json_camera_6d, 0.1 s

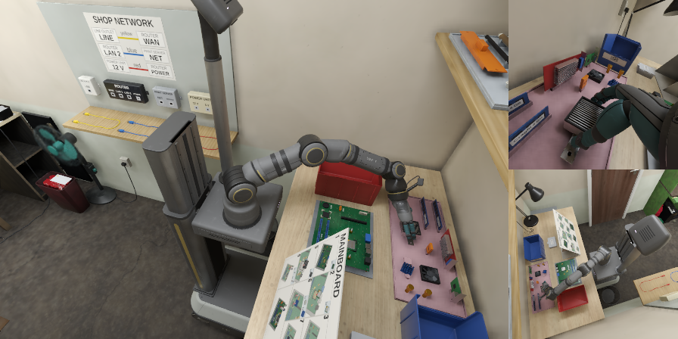R 555 207 928, 46 71 53, -25 68 -69, 69, tips 13 -1 105, 20 80 105, 5 80 105. Base. Camera 839, -3 -72 -69
{"arm": {"position": [0.555, 0.207, 0.928], "rotation": [0.850, -0.189, -0.491, -0.248, 0.678, -0.691], "gripper": 0.069, "thumb": [0.013, -0.001, 0.105], "index": [0.020, 0.080, 0.105], "middle": [0.005, 0.080, 0.105]}, "base": [0.000, 0.000, 0.000]}

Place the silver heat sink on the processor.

{"arm": {"position": [0.555, 0.207, 0.927], "rotation": [0.850, -0.189, -0.491, -0.248, 0.679, -0.691], "gripper": 0.061, "thumb": [0.013, 0.003, 0.105], "index": [0.020, 0.076, 0.105], "middle": [0.005, 0.076, 0.105]}, "base": [0.000, 0.000, 0.000]}
